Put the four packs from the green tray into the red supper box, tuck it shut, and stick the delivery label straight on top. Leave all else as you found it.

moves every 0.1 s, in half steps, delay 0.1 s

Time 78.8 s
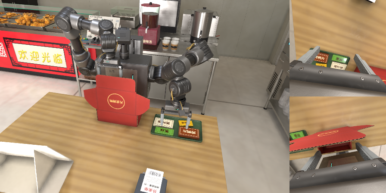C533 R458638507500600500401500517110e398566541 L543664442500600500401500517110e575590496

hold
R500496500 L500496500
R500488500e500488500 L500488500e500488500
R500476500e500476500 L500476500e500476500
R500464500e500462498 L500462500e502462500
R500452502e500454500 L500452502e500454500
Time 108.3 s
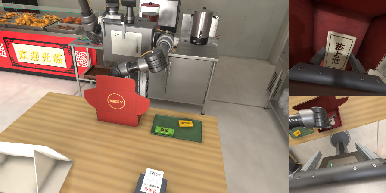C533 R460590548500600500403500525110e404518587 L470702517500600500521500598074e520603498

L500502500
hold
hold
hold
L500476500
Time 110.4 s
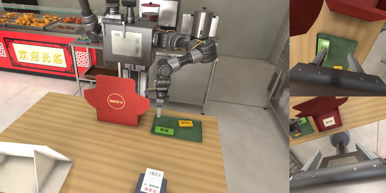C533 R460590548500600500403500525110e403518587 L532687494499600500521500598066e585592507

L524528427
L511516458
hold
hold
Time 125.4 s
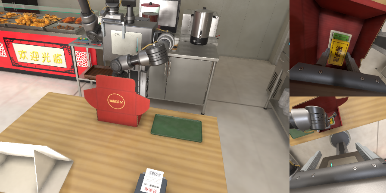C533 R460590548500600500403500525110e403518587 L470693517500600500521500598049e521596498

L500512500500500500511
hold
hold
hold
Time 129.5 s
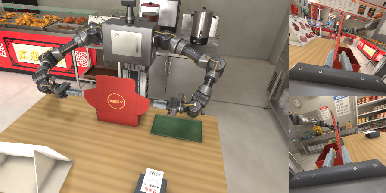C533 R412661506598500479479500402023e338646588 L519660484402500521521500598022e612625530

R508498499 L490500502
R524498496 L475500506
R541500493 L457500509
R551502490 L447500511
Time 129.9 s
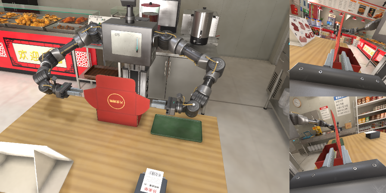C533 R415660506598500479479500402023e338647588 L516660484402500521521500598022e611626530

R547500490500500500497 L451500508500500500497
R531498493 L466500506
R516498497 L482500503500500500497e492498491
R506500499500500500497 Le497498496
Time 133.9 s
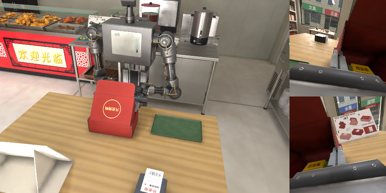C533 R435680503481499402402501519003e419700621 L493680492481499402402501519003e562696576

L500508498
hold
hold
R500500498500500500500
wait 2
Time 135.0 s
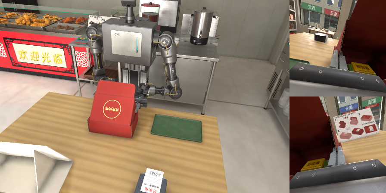C533 R435681503481499402402500519006e418700622 L493681492480499402402500520002e563696576

hold
hold
R501500504
R502502524502500500500
R501500542504494501507
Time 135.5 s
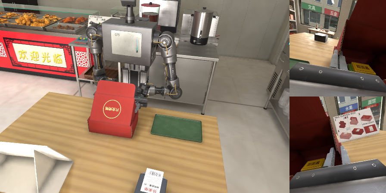C533 R435681504481499402402500519020e418700622 L493681492480499402402501520002e563696576

R490488548509476503500
R476474540512454502516
R462464525517438503500e280462506
R458460515519428505511e241424480
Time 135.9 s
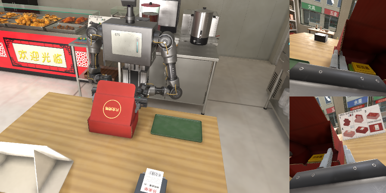C533 R433678512500505400400499500036e405699629 L493681492480499402402501520002e563696576

R461456507522426509500e232380447
R464458504524428512511e239334416
R471456499527430516500e286318394
R479454493532432521500e355336382
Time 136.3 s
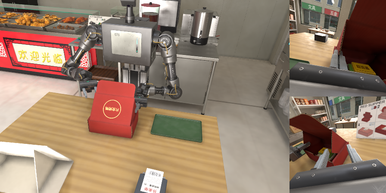C533 R426670513543518412411496455057e358680621 L493681492480500402402501520002e563696576

R488450486535436527511e425374366
R498448478538442532500e478402342
R508444472536446537511e508402318
R516436465537448540500e532382302
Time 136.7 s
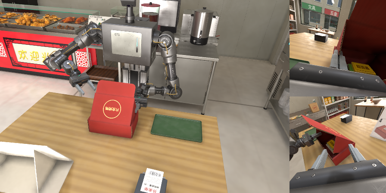C533 R425661511568544441436496423075e340656598 L493681492480499402402501520002e563696576

R520432462538448544511e554354300
R530430461538450544500e569324316
R538434463536452545500e576296347
R551444463529458540503e586292380
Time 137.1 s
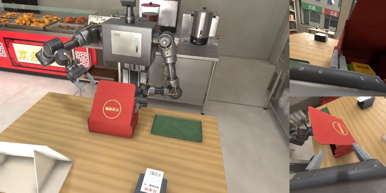C533 R430649504566572477465503406090e347631563 L493681492480499402402501520002e563696576

R573460466521470529500e597324411
R598482467513482518500e598372433
R615500473e593422448
R613508475e585446460
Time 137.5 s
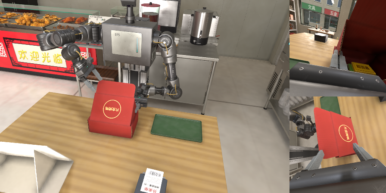C533 R444642498554584499482511402093e364598544 L493681492480499402402501520002e563696576

R594512482
R569520490502500500500
R539540502510500498500
R516560512517500495500
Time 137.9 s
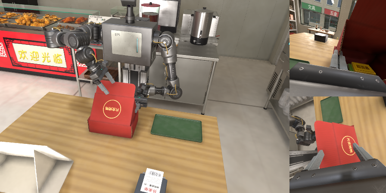C533 R461645495554584500482512402093e378592537 L493681492480499402402501520002e563696576

R505566519521502494500
R504562522523502494497
R503562516524500496500
R502560510
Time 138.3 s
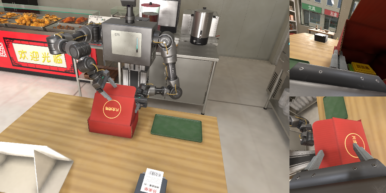C533 R462656498557581513482527405093e381600535 L493682492480499402402501520002e563696576

R500550502487500504491
R497536496461500509482
R497528494449500510500
R497524494453500508490
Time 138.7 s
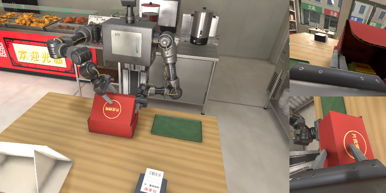C533 R463663498555583505482517403073e379605536 L493682491480499402402501520002e563696576

R499520492457500507500
R497518492463500508493
R497516492469500507500e487508506
R499512494476500504497e489506506
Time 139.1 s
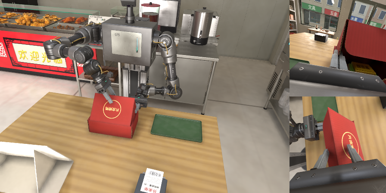C533 R462666497551584481482489402058e374608538 L493682491480499402402501520002e563696576

R499510494484500503500
L498500498500500502518
R498506498496500503500
hold
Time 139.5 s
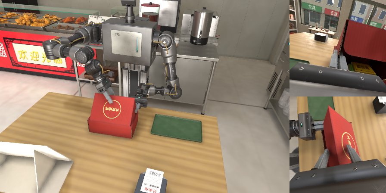C533 R462667496549583474482480404056e372608539 L493681491480499402402500520012e563696576

R497504496
L501500504
L504500513
R500506498494502501497 L507502531
R501512504486502502496 L515502554
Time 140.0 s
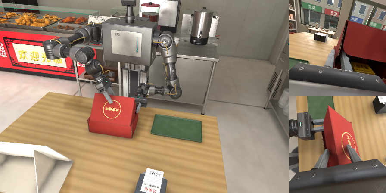C533 R462667496549583474483480404056e372608539 L493681492480499402402500520020e563696577

R501520508478500504508 L529500564
R502528514472500505500 L549500551
R503532516470500505500 L567498523
R503536516466500506500 L585496498e592468493
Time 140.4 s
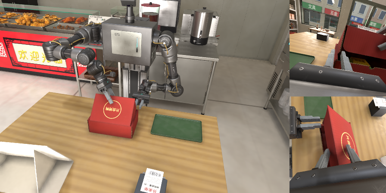C533 R462670498547580463483468407053e371612540 L498681503480500402402500520020e569695586

R502538514466500506500 L584488482498502490500
R502534512472500505500 L554480471493506471500
R502526512488500502517 L515470457486510452500
R503518518514500498500 L483458434482514440500
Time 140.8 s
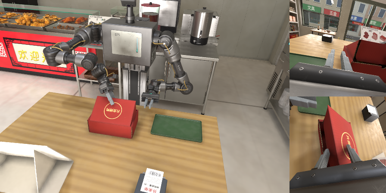C533 R463676500544573447484449416055e369620542 L512679501478500402403507521020e585689583

R502510522536500494521 L467448410482514438500
R505508530547500492500e507470491 L458444393484514440500e496470379
R505510528541500493500 L456444382485514444500
R504520524526500496500 L459446377485512448500
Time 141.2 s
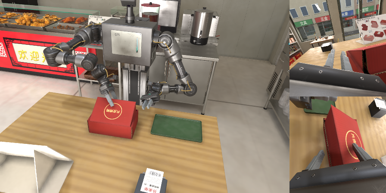C533 R464678504546579459483463409090e370619541 L507671486470498405415546526020e587684566

R503530516 L465452374486512450500
R502536514 L472458371486512450500
R502536510 L484468367488512449503
R501534506 L500478364488512451500e523404407
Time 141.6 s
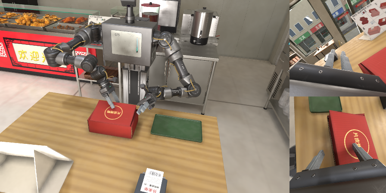C533 R464683507548582468482473405090e371621541 L500661462462500407438574526020e587673543

R501532504 L516492364488512451500e522408423
R500526502 L535508368488512451500e521418442
R500518502 L553524378488512453500
R500512502502500500500 L571540389490512455500
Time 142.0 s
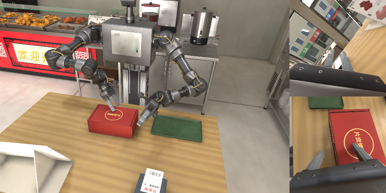C533 R464689508548582468482473405090e371626543 L502659436457505410466592521023e590657528

L585552403491510459500
L595562415492510463500
R500502502 L592564432493508469500
R501492506 L581556452494506477500
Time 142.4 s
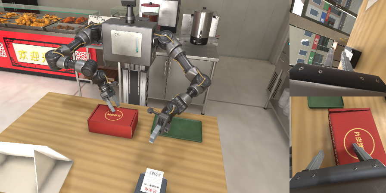C533 R464689508548581468482473405090e370626543 L517667416453511412494599515023e592649523

R501476508 L560540468495504485500
R502456510 L532522487
R501450506 L510506496499500496500
R501466504
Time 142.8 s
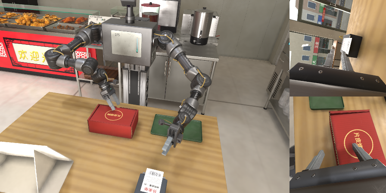C533 R465686509548582468482474405090e370623542 L529675409452513414506599512023e592648523

hold
hold
hold
R498482500500500502478 L494522491
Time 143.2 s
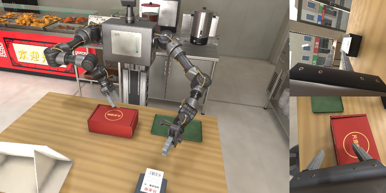C533 R465681510548582469482474405090e371620541 L529675409452514413507599512023e592648523

R497464494503500504460 L486544478
R494452475508502513460 L478570465
R486454452516504524460e551410467 L474576456
R480458428524506535468 L474560452
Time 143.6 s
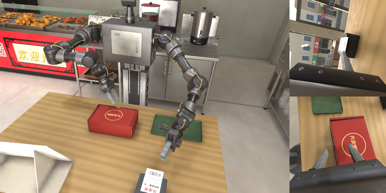C533 R464676508546584470483476405057e372615540 L527682406452514413507599512023e585652520

R476464417532506543467e613382461 L473534450
R473468413534508547500e648374465 L476510453e419492465
R471468414532508547486e675378479 L477504461
R475470425527508540500e671408494 L487498472
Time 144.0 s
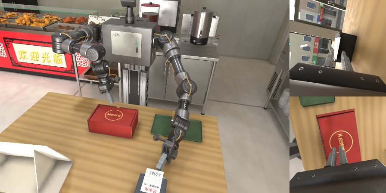C533 R460670494522597486484490402010e392594532 L522691397452513414507599512023e568655514

R480474440519506531500e656452500 L491500483502500500477
R488484465511502518500e600478506 L497498492
R495494485e547492504
Re511496502 L498500500500498500500
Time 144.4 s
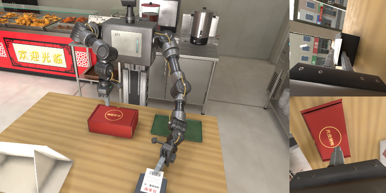C533 R456665482501600500481500402000e420581532 L520690393451514414507599512018e559653510

hold
hold
hold
hold
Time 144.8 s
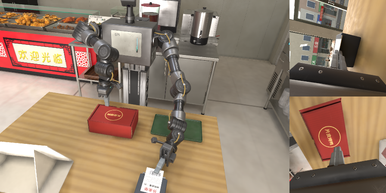C533 R456665482500600500481500402000e422581532 L520690392452513413506599512000e559653511

R498500500
hold
hold
hold
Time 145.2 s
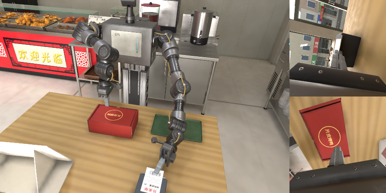C533 R456665482500600500481500402000e421581532 L520690392452513413505599512000e559653511

L500492502
L501476506
L506452511
L508434523
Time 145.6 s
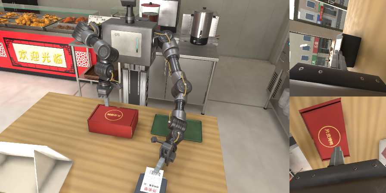C533 R456665482500600500481500402000e421581532 L520688393452514413506599512000e562652511

L498428547500498500500
L479432570500498502500
L457448594501496504500
L441460607
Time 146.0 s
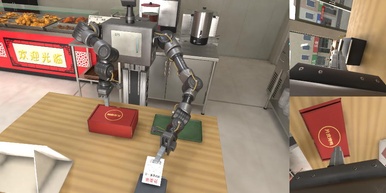C533 R456665482500600500481500402000e421581532 L519676400453514413506599513000e579649515

L429476619500498502500
L427482620500498502500
L426488618500498502500e510526525
L424492618e497532521
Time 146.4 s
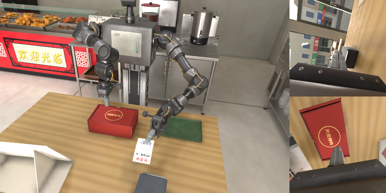C533 R456665482500600500481500402000e421581532 L508670422455514412505599513000e589651523

L426494618498498502500e485540519
L424496618
L424498618
L422500616500500502500
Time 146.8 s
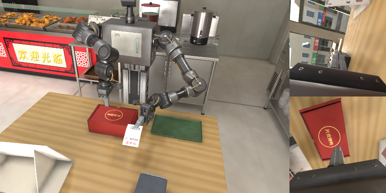C533 R456665482500600500481500402000e421581532 L494669444456514411503599513000e587658526

L420502619
L420504619
L422506618
L422508616
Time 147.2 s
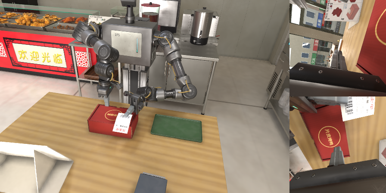C533 R456665482500600500481500402000e421581532 L480669466456514412503599514000e574673533

L424508614
L424510614e366590636
L437508596e386572643
L452508575e416546615
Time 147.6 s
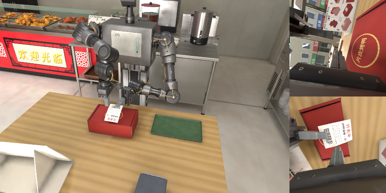C533 R456665482500600500481500402000e421581532 L466670488455514412503599514000e552690550

L472504541
L488502516
hold
hold
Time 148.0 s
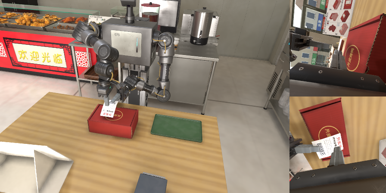C533 R456665482500600500481500402000e421581532 L460671498456513411503599514000e541696565

hold
R500510500496500501500 L504508499500498500500
R502524500492500501500 L507518495500496500500
R504538499 L505530493
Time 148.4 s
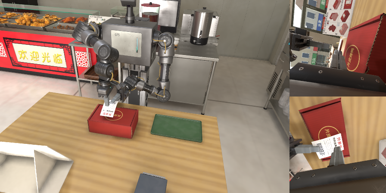C533 R456665482500600500481500402000e421581532 L460671498456513411502599514000e541696566

R502542500 L502534498
R502546500 L501534504
R500546500 L501530508
R500546500 L501528508
